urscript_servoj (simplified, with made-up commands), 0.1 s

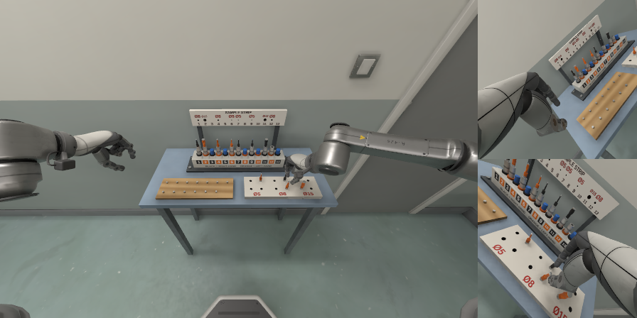R joints 62 71 -68 119 -128 57 -123, 560 -209 84, 2 0 -100, 97 26 2, 10, tips 15 32 134, 16 69 135, 7 47 80, -11 43 71. L joints 43 112 -60 142 42 -26 63, 507 362 230, 19 -7 -98, -92 33 -21, 18, tips 15 -27 134, 17 -75 136, 7 -47 80, -11 -44 71. Torso joints 721. Base. Head 0 43. Camera 137 1 592, 72 0 -69, 0 -100 0
right: servoj([1.0795, 1.2364, -1.1793, 2.0686, -2.2364, 1.0019, -2.1457])
right: rq_move(231)
right: set_thumb([0.015, 0.032, 0.134])
right: set_index([0.016, 0.069, 0.135])
right: set_middle([0.007, 0.047, 0.080])
right: set_ring([-0.011, 0.043, 0.071])
left: servoj([0.7474, 1.9557, -1.0510, 2.4812, 0.7278, -0.4594, 1.1080])
left: rq_move(211)
left: set_thumb([0.015, -0.027, 0.134])
left: set_index([0.017, -0.075, 0.136])
left: set_middle([0.007, -0.047, 0.080])
left: set_ring([-0.011, -0.044, 0.071])
set_torso([0.721])
set_base([0.000, 0.000, 0.0000])
set_head([0.0002, 0.7579])

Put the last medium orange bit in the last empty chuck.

right: servoj([1.0732, 1.2321, -1.1820, 2.0643, -2.2438, 0.9984, -2.1442])
right: rq_move(230)
right: set_middle([0.006, 0.047, 0.081])
left: rq_move(210)
left: set_index([0.017, -0.074, 0.136])
set_base([0.000, 0.000, 0.0002])
set_head([-0.0007, 0.7556])
